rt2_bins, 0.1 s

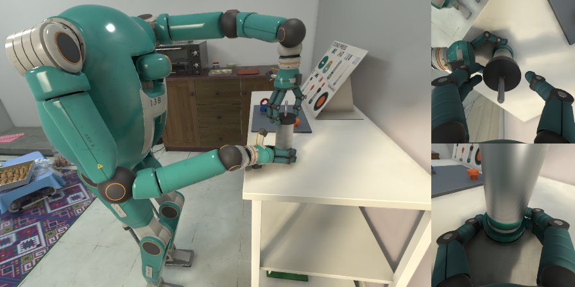R 545 11 796, 68 67 -28, 72 -68 12, 63, tips 0 -40 146, 12 36 147, -12 42 147. L 547 12 925, 1 -1 -100, 74 68 0, 76, tips 0 47 145, 12 -46 147, -12 -45 146. Base. Camera 459 -687 1205, -18 86 -47, 98 16 -7

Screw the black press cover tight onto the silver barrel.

0 128 128 128 128 128 128 158 128 128 128 128 128 128 128 128 128 128 128 128 128 128 168 103 128 128 128 128 128 128 128 128 128 128 128 128
